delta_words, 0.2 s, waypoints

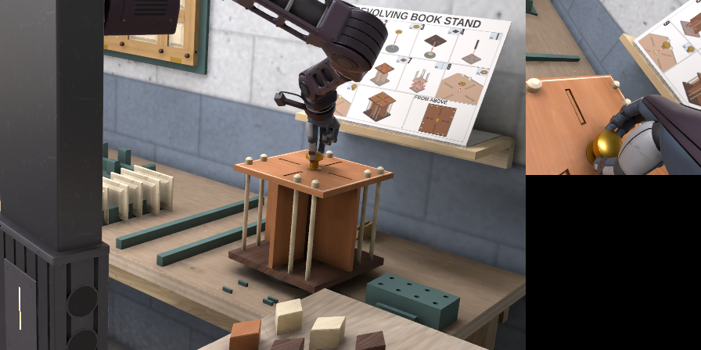R 139 417 1663, 0 100 0, 27 0 96, 30, tips 13 19 104, 20 61 105, 4 61 105, -8 34 49, -18 33 45. Base. Camera 696, 2 27 96, 100 -6 0

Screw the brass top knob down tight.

R right 0 cw 1 close 15t502530489i498484496m500484495r500500500l500500499 B500500500
